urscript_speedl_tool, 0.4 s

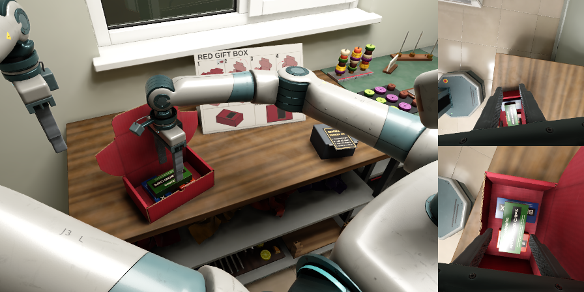R -147 655 634, -2 100 -1, -62 0 78, 80. L -362 439 509, 0 100 0, -62 0 78, 36. Base. Camera 751, 0 67 74, 100 0 0

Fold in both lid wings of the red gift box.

speedl(in_tool([-0.175, 0.000, -0.165, -0.01, 0.38, 0.00]), a=5) # right
rq_move(96) # right
speedl(in_tool([-0.006, 0.002, 0.003, 0.00, 0.00, 0.00]), a=5) # left
rq_move(184) # left
set_base([0.000, 0.000, 0.000])
